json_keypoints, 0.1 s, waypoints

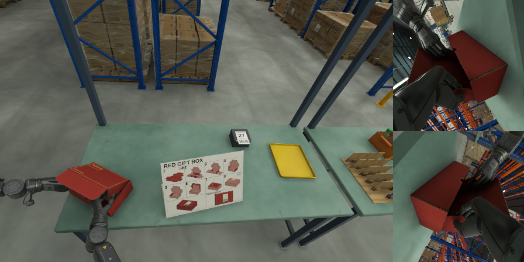R 514 -149 115, 94 -12 -31, 13 99 0, 0, tips 17 45 121, 21 58 125, 4 56 124, -13 53 121, -27 55 109. L 546 70 115, 94 -15 -31, 16 99 1, 0, tips 16 -34 123, 21 -46 124, 3 -46 124, -12 -47 122, -27 -49 109. Base. Camera 196 -574 1014, 69 13 -71, 28 -96 9
{"right": {"points": [400.4, -134.3, 151.6, 512.5, -158.8, 114.9, 515.0, -139.0, 114.9], "thumb": [17.5, 45.1, 121.0], "index": [20.9, 57.7, 125.0], "middle": [4.1, 55.9, 123.8], "ring": [-12.6, 53.3, 121.4], "little": [-27.2, 55.4, 109.4]}, "left": {"points": [433.2, 88.9, 151.8, 547.6, 80.2, 115.3, 544.3, 60.5, 115.2], "thumb": [15.6, -33.8, 123.1], "index": [21.0, -46.1, 124.2], "middle": [3.3, -46.3, 123.6], "ring": [-12.5, -47.1, 122.1], "little": [-27.3, -49.1, 109.2]}, "base": [0.0, 0.0, 0.000]}

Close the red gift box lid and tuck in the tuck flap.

{"right": {"points": [406.4, -137.0, 151.4, 518.6, -161.0, 114.7, 521.0, -141.2, 114.7], "thumb": [18.2, 61.3, 113.2], "index": [20.1, 42.8, 118.5], "middle": [4.3, 52.4, 122.4], "ring": [-12.6, 51.3, 120.4], "little": [-27.2, 55.9, 109.4]}, "left": {"points": [435.8, 88.7, 151.7, 550.0, 79.5, 114.8, 546.6, 59.8, 114.6], "thumb": [17.5, -56.8, 114.7], "index": [18.9, -31.4, 116.7], "middle": [5.0, -40.6, 121.3], "ring": [-11.5, -43.1, 120.1]}, "base": [-0.5, 0.2, 0.000]}
